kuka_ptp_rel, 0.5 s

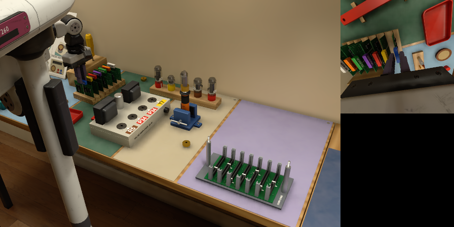R joints -69 92 92 106 89 88 71, 710 135 97, 0 0 -100, -95 31 0, 14. Torso joints 645. Base. Camera -398 -576 751, 80 25 -55, 27 -96 -4

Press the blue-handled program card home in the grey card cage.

PTP_REL {A1 0.39, A2 -0.58, A3 0.88, A4 -0.51, A5 0.72, A6 -0.61, A7 0.34}
GRIP(0.3)
